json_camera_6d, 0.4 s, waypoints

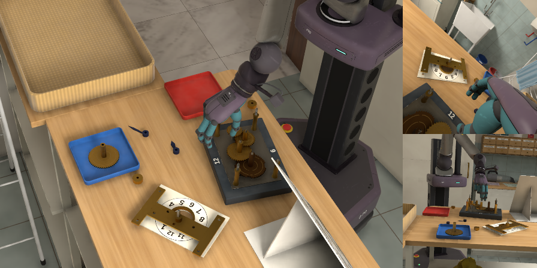R 47 7 1672, -6 67 74, -87 33 -36, 58, tips 15 10 125, 24 83 126, 6 83 125, -10 40 66, -22 39 59. Camera 1363, 4 -67 -74
{"arm": {"position": [0.047, 0.007, 1.672], "rotation": [0.484, 0.666, -0.568, -0.874, 0.327, -0.361], "gripper": 0.058, "thumb": [0.015, 0.010, 0.125], "index": [0.024, 0.083, 0.126], "middle": [0.006, 0.083, 0.125], "ring": [-0.010, 0.040, 0.066], "little": [-0.022, 0.039, 0.059]}}

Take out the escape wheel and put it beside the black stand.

{"arm": {"position": [0.089, -0.046, 1.727], "rotation": [0.264, 0.723, -0.639, -0.963, 0.166, -0.211], "gripper": 0.058, "thumb": [0.015, 0.010, 0.125], "index": [0.024, 0.083, 0.126], "middle": [0.006, 0.083, 0.125], "ring": [-0.010, 0.040, 0.065], "little": [-0.021, 0.039, 0.060]}}
